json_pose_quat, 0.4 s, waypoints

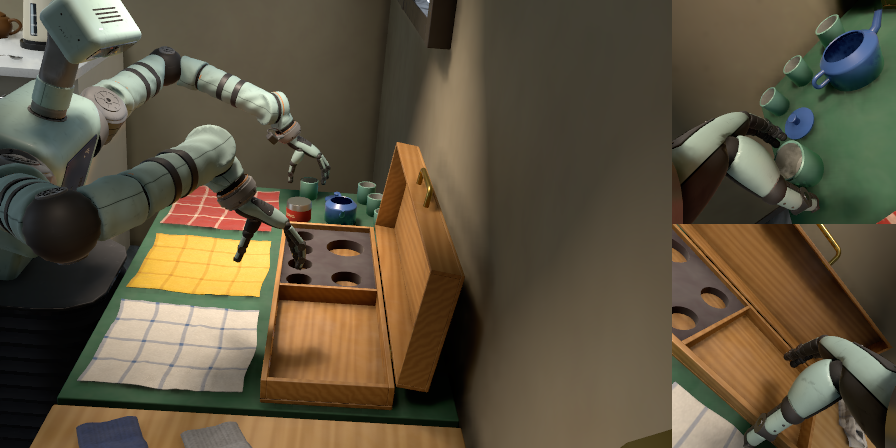R 529 -221 934, 0 0 -100, 100 0 0, 81, tips 13 -10 103, 18 89 104, 3 90 105. L 580 449 831, 0 0 -100, -99 -11 0, 70, tips 13 2 104, 18 -80 105, 4 -81 105. Base. Camera 590 -1326 1483, 4 92 -40, 100 -1 8
{"right": {"position": [0.529, -0.221, 0.934], "rotation": [0.001, -0.707, -0.707, 0.001], "gripper": 0.081, "thumb": [0.013, -0.010, 0.103], "index": [0.018, 0.089, 0.104], "middle": [0.003, 0.090, 0.105]}, "left": {"position": [0.580, 0.449, 0.831], "rotation": [0.002, 0.745, -0.667, -0.002], "gripper": 0.070, "thumb": [0.013, 0.002, 0.104], "index": [0.018, -0.080, 0.105], "middle": [0.004, -0.081, 0.105]}, "base": [0.000, 0.000, 0.000]}

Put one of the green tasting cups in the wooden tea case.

{"right": {"position": [0.529, -0.222, 0.934], "rotation": [0.001, -0.707, -0.707, 0.000]}, "left": {"position": [0.580, 0.449, 0.823], "rotation": [0.001, 0.750, -0.661, 0.000], "gripper": 0.069, "index": [0.018, -0.081, 0.105], "middle": [0.003, -0.081, 0.105]}, "base": [0.001, 0.001, -0.001]}
